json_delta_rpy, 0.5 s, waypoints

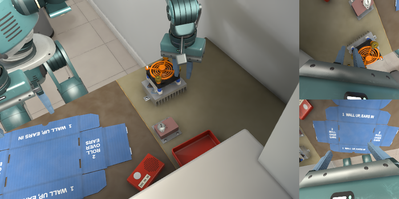R 417 13 988, 0 0 -100, 0 -100 0, 110. L 434 442 899, 0 0 -100, -76 -65 0, 25. Base. Camera 872 148 1459, -57 23 -79, 49 87 -10

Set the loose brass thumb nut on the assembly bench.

{"right": {"position": {"x": -0.1, "y": 0.0, "z": 0.0}}, "left": {"position": {"x": -8.5, "y": 29.2, "z": 0.7}, "rotation": {"roll": 0.1, "pitch": -0.2, "yaw": -0.1}}, "base": {"forward": -0.1, "left": 0.0, "turn_left": 0.0}}
